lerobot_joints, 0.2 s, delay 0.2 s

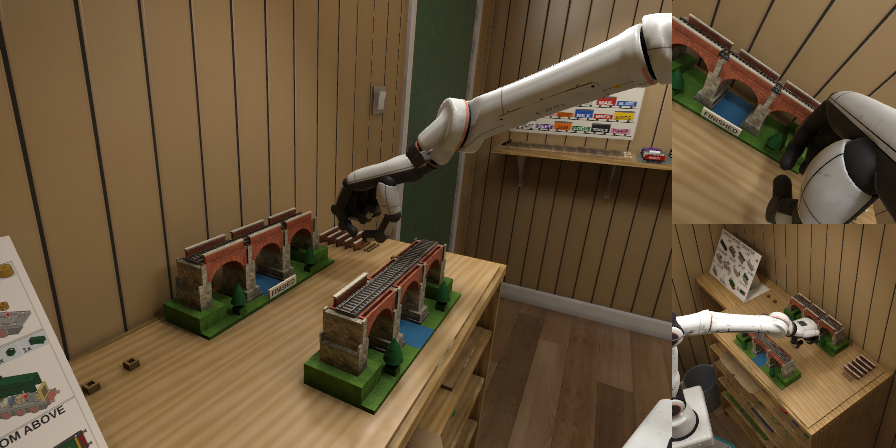R joints -4 6 107 24 31 -46, 676 122 116, 11 10 -99, 93 33 14, 0, tips 24 51 155, 26 82 157, 9 61 105, -14 57 94, -31 55 85. Torso joints 423. Base. Camera 72 667 417, 74 -59 -32, -62 -78 2
{"j1.pos": -3.8, "j2.pos": 6.2, "j3.pos": 107.2, "j4.pos": 23.7, "j5.pos": 30.7, "j6.pos": -45.8, "grip.pos": 0, "thumb_x.pos": 24.3, "thumb_y.pos": 51.2, "thumb_z.pos": 154.8, "index_x.pos": 25.7, "index_y.pos": 82.2, "index_z.pos": 157.2, "middle_x.pos": 9.1, "middle_y.pos": 61.4, "middle_z.pos": 105.0, "ring_x.pos": -13.7, "ring_y.pos": 57.2, "ring_z.pos": 93.7, "little_x.pos": -30.5, "little_y.pos": 55.4, "little_z.pos": 84.5, "t1.pos": 423.4, "forward.pos": 0.0, "left.pos": 0.0, "turn_left.pos": 0.0}

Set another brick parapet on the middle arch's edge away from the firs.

{"j1.pos": 4.6, "j2.pos": 18.6, "j3.pos": 94.9, "j4.pos": 32.6, "j5.pos": 33.3, "j6.pos": -62.1, "grip.pos": 0, "thumb_x.pos": 24.4, "thumb_y.pos": 51.3, "thumb_z.pos": 154.8, "index_x.pos": 25.3, "index_y.pos": 82.1, "index_z.pos": 157.0, "middle_x.pos": 8.8, "middle_y.pos": 61.4, "middle_z.pos": 105.6, "ring_x.pos": -13.7, "ring_y.pos": 57.2, "ring_z.pos": 93.9, "little_x.pos": -30.4, "little_y.pos": 56.3, "little_z.pos": 84.0, "t1.pos": 423.4, "forward.pos": 0.1, "left.pos": 0.0, "turn_left.pos": 0.0}
